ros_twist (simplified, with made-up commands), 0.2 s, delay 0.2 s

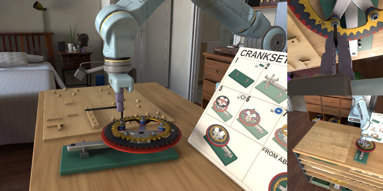R 670 145 954, -1 1 -100, 9 100 1, 4. Base. Camera 822 714 1156, -34 -89 -29, -93 35 1

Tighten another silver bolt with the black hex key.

twist: {linear: {x: -0.002, y: 0.000, z: -0.011}, angular: {x: 0.00, y: 0.00, z: -0.12}}
gripper: {position: 0.000}
cmd_vel: {linear: {x: 0.000, y: 0.000}, angular: {z: 0.00}}
